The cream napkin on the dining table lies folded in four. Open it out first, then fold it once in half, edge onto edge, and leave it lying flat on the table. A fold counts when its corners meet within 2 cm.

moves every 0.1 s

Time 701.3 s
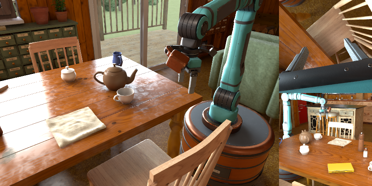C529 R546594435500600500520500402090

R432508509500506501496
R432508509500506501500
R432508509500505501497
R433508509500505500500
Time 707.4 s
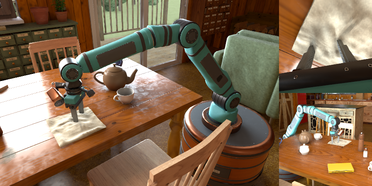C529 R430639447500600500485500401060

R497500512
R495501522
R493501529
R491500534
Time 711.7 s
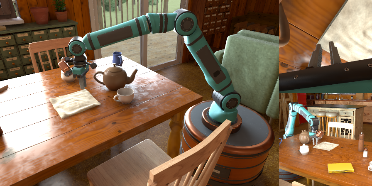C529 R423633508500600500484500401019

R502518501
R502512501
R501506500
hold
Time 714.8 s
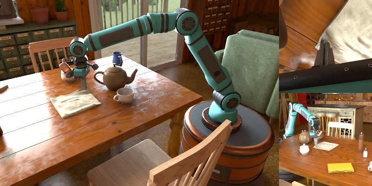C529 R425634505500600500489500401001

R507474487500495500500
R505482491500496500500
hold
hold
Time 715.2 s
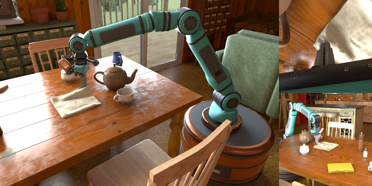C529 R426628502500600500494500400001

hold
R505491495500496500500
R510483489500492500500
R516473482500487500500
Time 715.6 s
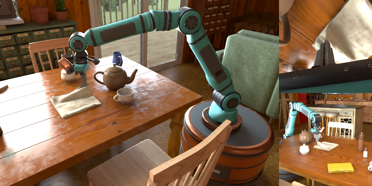C529 R428625500500600500499500400001

R520466476500482500500
R523462470500479500500
R525462466500477500500
R527466465500477500500
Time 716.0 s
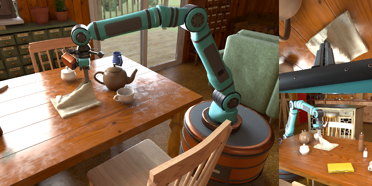C529 R435614491500600500521500402001

R528470463499476500500
R528475463499476500500
R529479461499476500500
R529483461500476500500
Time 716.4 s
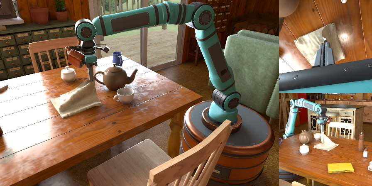C529 R443606479500600500546500411001

R530488460500476500500
R531493461500476500500
R532498461500477499500
R532503462500477499500
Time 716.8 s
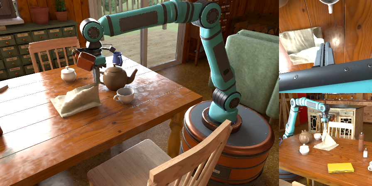C529 R453604466500600500567500426001

R532508462500476500500
R531514463499476500500
R530517464499476500500
R529525465499476500500
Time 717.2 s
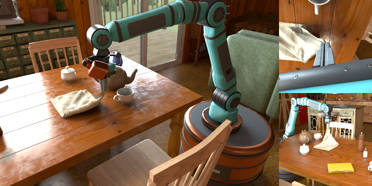C529 R461608455500600500583500444001

R528533464500477500500
R526542466500477500500
R523547468500477499500
R520550471499480499500
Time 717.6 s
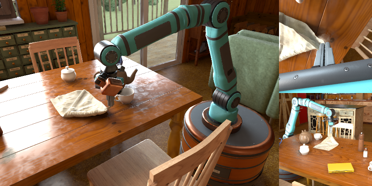C529 R470623443500600500595500469001

R517549474499483500500
R514542480499487500500
R511533486500490500523
R507520492
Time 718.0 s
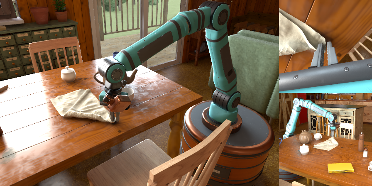C529 R474635436500600500598500482011

hold
R502503499
hold
hold
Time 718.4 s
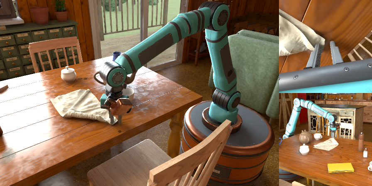C529 R475638435500600500599500485024

R501499501
R507500500
R514501499
R520501498
R522501498
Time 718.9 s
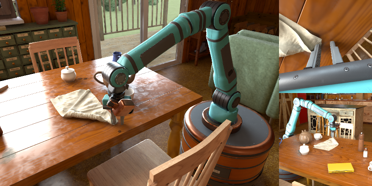C529 R478639435500600500599500485024

R520501498
R518502499
R512502500
R507500500
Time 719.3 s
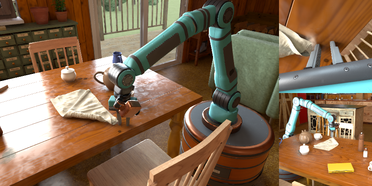C529 R483640434500600500599500485024

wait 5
R500499502
hold
hold
R498490505
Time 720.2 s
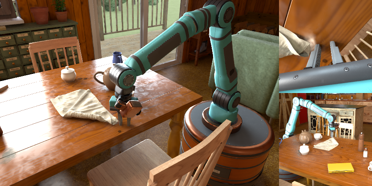C529 R484640434500600500599500485024

R495480508
R488468514
R481460519500499500506
R472459525499497500500
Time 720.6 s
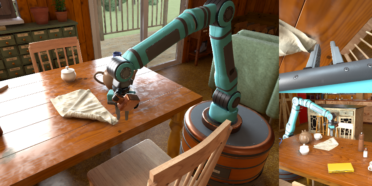C529 R481632437500600500599500485030

R465462529499495500505
R460469534500493500500
R457476538500493500500
R457485543
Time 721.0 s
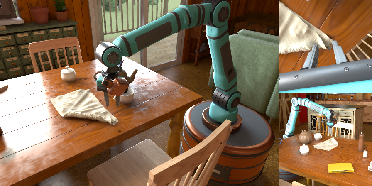C529 R469622447500600499600500491035

R459493547500497500505
R462499549
R464503551
R465505552
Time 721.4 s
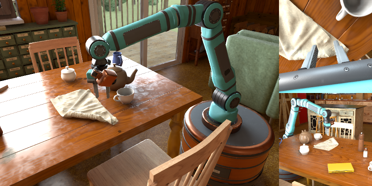C529 R456621462501600499600499494040

R465507553501500501504
R465507553
R465507553
R465507553
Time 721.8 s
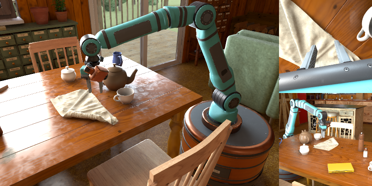C529 R445623479500600500600500494044

R465508552500500500505
R467507551
R468507549
R473506542
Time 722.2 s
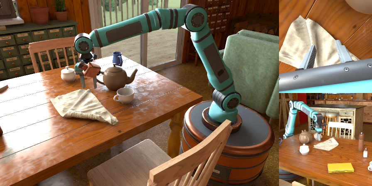C529 R434626496501600499600499494049

R478504534
R486502522
hold
R498499504
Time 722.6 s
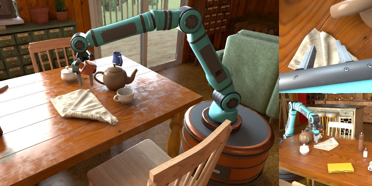C529 R428627504501600499600499494049

hold
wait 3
R501498499
R501498498
hold
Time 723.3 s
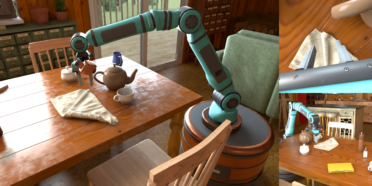C529 R428627504500600500600500494049

hold
hold
R502503504503501500500
R502508508505501500500
R502516511507501500500
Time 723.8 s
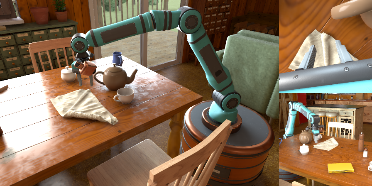C529 R428628505500600502600500494049

R501522511507500500500
R501524509506500500500
R501522505
R501514502
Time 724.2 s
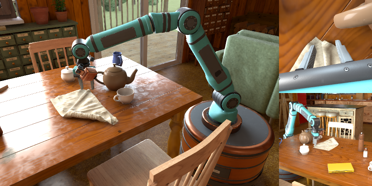C529 R428636508501600508600500493049

hold
hold
R501500500500500500475
R501499500
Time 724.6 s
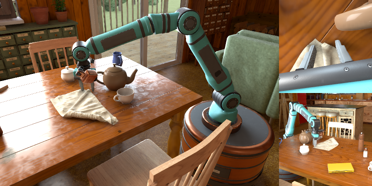C529 R428638508501600509600500493048

hold
hold
R501498500500500500476
hold
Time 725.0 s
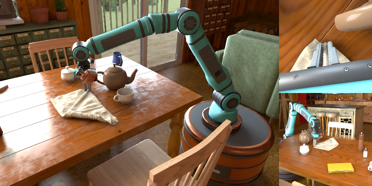C529 R428638508501600509600500493003

hold
hold
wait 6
R501492496
R500485491
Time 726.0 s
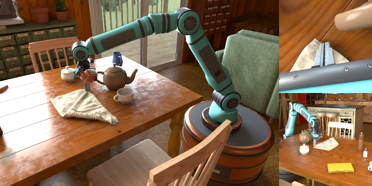C529 R428637508501600509600500493002

R500476486500500501500
R499472483
R499471483
R500475484
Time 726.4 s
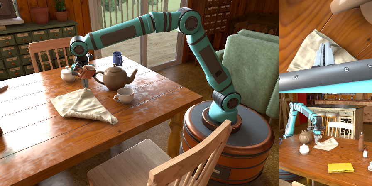C529 R428629503500600509600501493002

R500482489
hold
hold
hold
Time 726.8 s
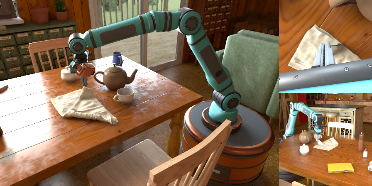C529 R428626501500600509600500493002

hold
R500491492499500500500
R499482483497500500500
R498470471496500500500
R497461462495500500500
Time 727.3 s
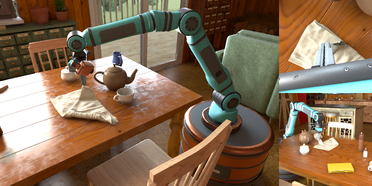C529 R427622497500600507600500493002

R496456454495500500500
R495455449494500500500
R493458446495500501500
R491463442495499503500
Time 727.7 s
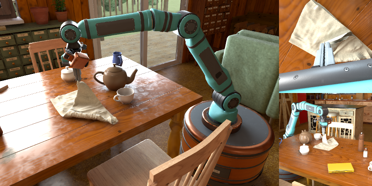C529 R425608481500600501600500493002

R489470439496500504500
R487475436497500505500
R486479435497500505500
R485483434497500506500
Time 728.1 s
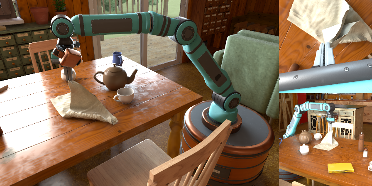C529 R421599462496600498600504493002

R486489434497500507500
R486496433496500508500
R487505433495500509500
R487514434494500509500
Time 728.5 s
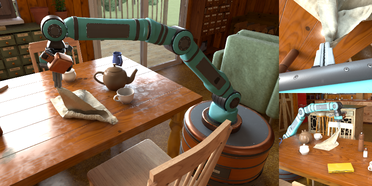C529 R415598440488599494599512493002

R488520435493499510500
R488523437493499510500
R489529439493499510500
R489534443494500509500
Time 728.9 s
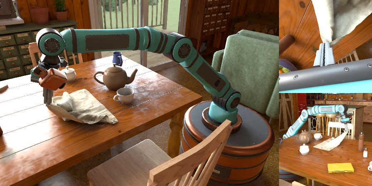C529 R411605420478597488597521493002

R490541448495500507500
R491547454496500505500
R492551459496500504500
R493550463
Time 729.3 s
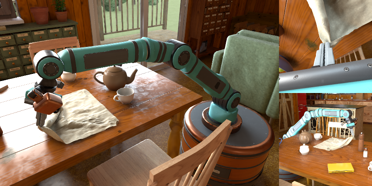C529 R408620404472594483596527491002

R494544469497500502500
R496535475
R498523484
R499510493499500501500
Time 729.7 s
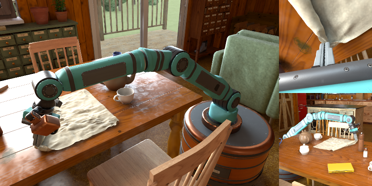C529 R406633395471594481595528491002

hold
hold
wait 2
R501499501
R499498499499500502500
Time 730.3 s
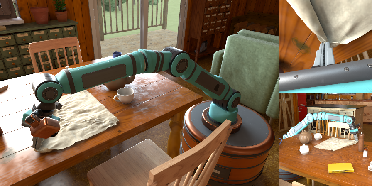C529 R406634394470593481595529491002

R496498494498500504500
R493499488496500506500
R491502482495500508500
R491506481494500509500
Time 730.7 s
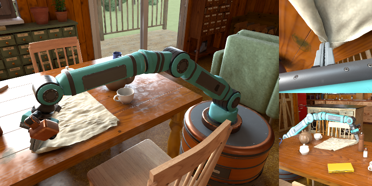C529 R404634391465591478594533490002

R493508482494499509500
R496507487495499507500
R498503492
R500500497498500502500
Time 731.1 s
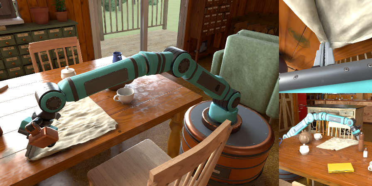C529 R402637386459587473591540488002

hold
hold
hold
R500499501
hold
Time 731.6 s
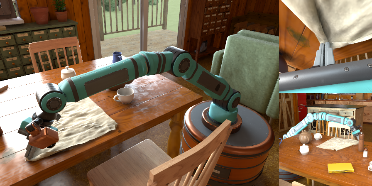C529 R401637386458586472591540488002

R500499501500500500528
R501498501
R501498501
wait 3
R500495501
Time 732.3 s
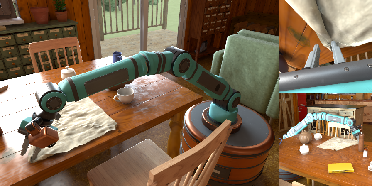C529 R401636386458586473591540488030

R500485501
R499474507499502499500
R498464516499506498500
R496464528498511496500
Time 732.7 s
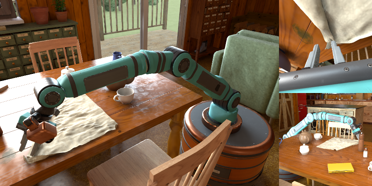C529 R401632386458587473591540487030

R494470538497516494500
R493476547496520492500
R492479551495522491500
R492480552495522491503
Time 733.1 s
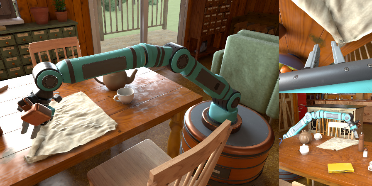C529 R399622400460589477589531467030

R492482553496522491500
R492483553496522491500
R491484553496522491500
R489487554496523492500
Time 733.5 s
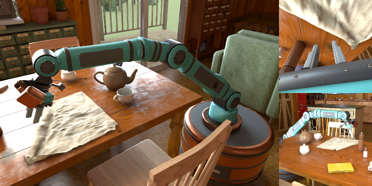C529 R397618414464591482582522448033

R486492554495523494500
R483498555495523495500
R482502555495523496500
R481505556495524496500
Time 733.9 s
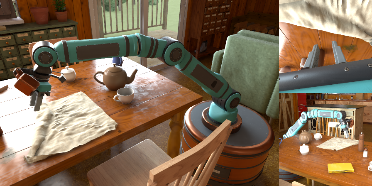C529 R391616434466593486565512425033

R480505555495524497500
R480505555494523497500
R481505553494522497500
R482505549495520497500
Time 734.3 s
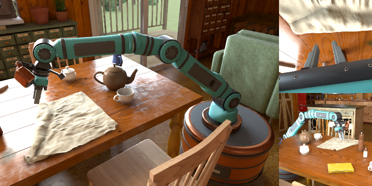C529 R385618451467594488544504410033

R485504541496518497500
R490502530498513498500
R495500518499508499500
hold
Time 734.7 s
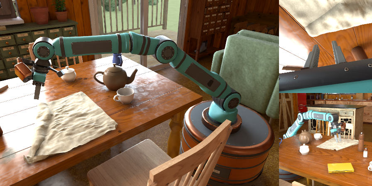C529 R381620462467594490529500404033

hold
hold
hold
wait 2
R500499502501496501500
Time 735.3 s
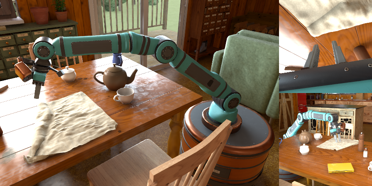C529 R380620463467594491528500404033

R499500504502492501500
R498502507504487501500
R497503509506484502500
R496503510507481502500
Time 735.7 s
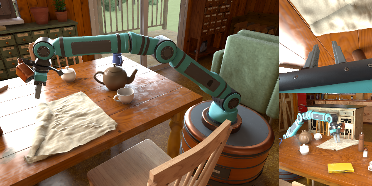C529 R380620464467594490539504408033

R495503511508480502500
R495503512508479502500
R495504513508479502500
R496504513507478502500
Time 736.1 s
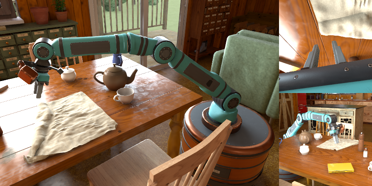C529 R378622468468594491561514422033

R496504513507478502500
R495504512508478502500
R495504512508479503500
R495504511508479503500
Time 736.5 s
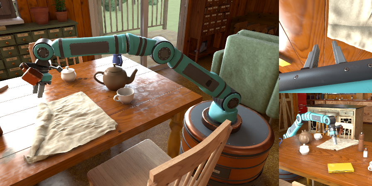C529 R376624472467594491577521440033

R496503512508479502500
R496503512508478502500
R496504512508478502500
R496503512507479502500
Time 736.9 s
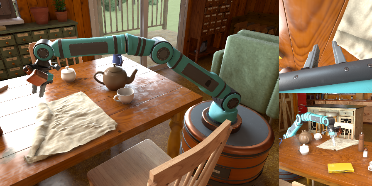C529 R374626476467594492588527462033

R496503511507480502500
R496502510506483502500
R497502508505486502500
R499500505504491501500
